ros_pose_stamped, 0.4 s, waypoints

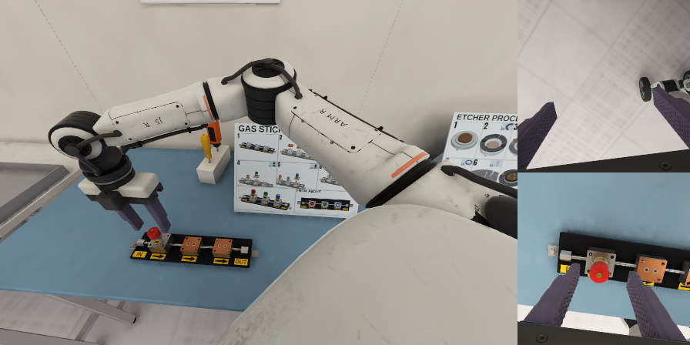R 497 -9 976, 1 0 -100, -71 -70 -1, 63. L 329 501 1209, 0 0 -100, 0 -100 0, 128. Base. Head -41 41. Camera 133 -55 1370, 56 -50 -66, -66 -75 0
right_pose: {position: {x: 0.4969, y: -0.0094, z: 0.9757}, orientation: {x: -0.922, y: 0.387, z: -0.002, w: 0.002}}
right_gripper: {position: 0.0626}
left_pose: {position: {x: 0.3289, y: 0.5011, z: 1.2095}, orientation: {x: 1.000, y: 0.000, z: 0.000, w: 0.001}}
left_gripper: {position: 0.1280}
base: {forward: 0.0000, left: 0.0000, turn_left: 0.000}
head: {pan: -0.721, tilt: 0.722}

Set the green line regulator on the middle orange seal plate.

right_pose: {position: {x: 0.4775, y: -0.0869, z: 0.9976}, orientation: {x: -0.923, y: 0.386, z: 0.000, w: 0.002}}
right_gripper: {position: 0.0657}
left_pose: {position: {x: 0.3287, y: 0.5008, z: 1.2092}, orientation: {x: 1.000, y: 0.000, z: 0.000, w: 0.000}}
base: {forward: 0.0002, left: 0.0000, turn_left: 0.000}
head: {pan: -0.720, tilt: 0.721}
